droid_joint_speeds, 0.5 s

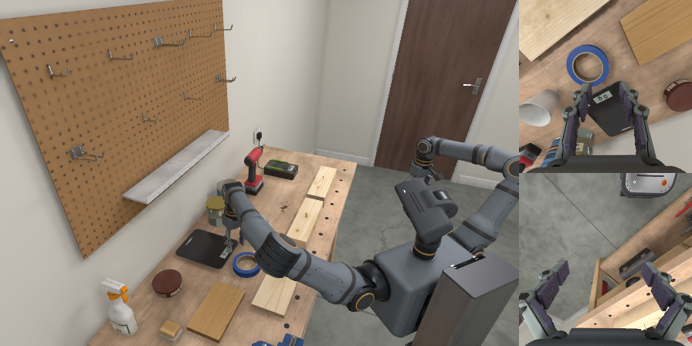R joints 4 146 110 145 -78 11, 401 -337 1074, 0 0 -100, 0 100 0, 106. L joints -5 130 94 129 -83 18, 440 454 1033, 0 0 -100, -26 97 0, 44. Torso joints 574. Camera -399 707 1874, 79 -32 -52, -38 -92 0

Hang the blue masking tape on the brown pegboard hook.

[0.00, 0.01, -0.01, 0.01, -0.01, -0.01, 0.00, 0.00, 0.01, -0.01, 0.01, -0.01, -0.01, 0.58, -0.021]
